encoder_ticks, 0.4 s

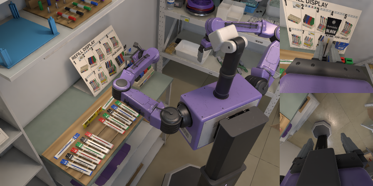R joints 150 50 58 119 -15 -110 93, 383 -182 297, 0 0 -100, 0 -100 0, 94. L joints 94 31 83 92 -6 108 60, 686 194 216, 77 47 -43, 52 -86 0, 24. Torso joints 760. Base. Camera -520 662 1265, 62 -28 -73, -43 -90 -1
3759,2621,2709,3399,1874,801,3106,94,3117,2404,2997,3090,1978,3277,2735,24,760,0,0,2048

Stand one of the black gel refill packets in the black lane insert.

3759,2620,2710,3399,1874,801,3106,94,3092,2401,2987,3084,1964,3262,2762,15,760,0,0,2048
